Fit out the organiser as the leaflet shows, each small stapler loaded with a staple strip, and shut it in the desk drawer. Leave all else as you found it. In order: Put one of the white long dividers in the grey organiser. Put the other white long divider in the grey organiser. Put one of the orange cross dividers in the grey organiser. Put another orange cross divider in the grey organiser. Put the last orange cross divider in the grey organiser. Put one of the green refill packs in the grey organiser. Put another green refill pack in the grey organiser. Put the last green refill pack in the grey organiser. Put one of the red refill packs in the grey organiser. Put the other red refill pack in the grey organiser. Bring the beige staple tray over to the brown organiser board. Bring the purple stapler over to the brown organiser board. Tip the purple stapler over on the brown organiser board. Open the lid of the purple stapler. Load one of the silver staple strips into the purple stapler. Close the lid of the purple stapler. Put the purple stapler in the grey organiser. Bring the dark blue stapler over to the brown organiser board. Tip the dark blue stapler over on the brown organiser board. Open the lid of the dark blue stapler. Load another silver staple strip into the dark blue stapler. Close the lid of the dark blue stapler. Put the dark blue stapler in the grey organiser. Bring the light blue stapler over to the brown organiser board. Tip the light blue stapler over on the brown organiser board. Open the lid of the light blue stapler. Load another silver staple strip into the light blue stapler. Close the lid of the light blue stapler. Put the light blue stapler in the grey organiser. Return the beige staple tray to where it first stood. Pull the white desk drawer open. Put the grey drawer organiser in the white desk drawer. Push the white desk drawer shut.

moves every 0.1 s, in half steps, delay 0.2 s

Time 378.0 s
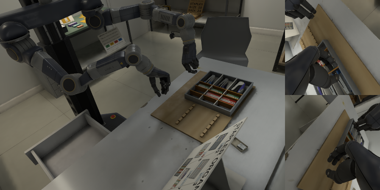C537 R506637430510592462572519566016t515531624i524562625m507562625r490540566l479539560e411606426 L553633468550586507553462576016t515468624i523438626m506438626r490460566l478461559e500571544

B549531501
B545528501
L494496500 B539525500
B532521500
B524516500
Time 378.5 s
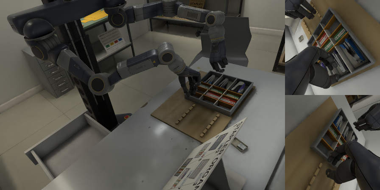C537 R537637424510592462572519567016t515531624i524562625m507562625r490540566l479539560e441606420 L584633463550586508553462576016t515468624i523438626m506438626r490460566l478461559e530571539

B515509501
B506504500
hold
hold
hold
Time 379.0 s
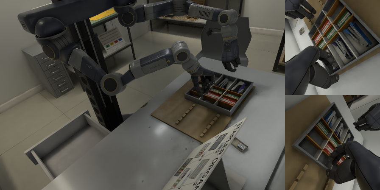C537 R545637423511592462572519567016t515531624i524562625m507562625r490540566l479539560e449606418 L592633461550586508553462576016t515468624i523438626m506438626r490460566l478461559e538570538

hold
hold
hold
hold
hold
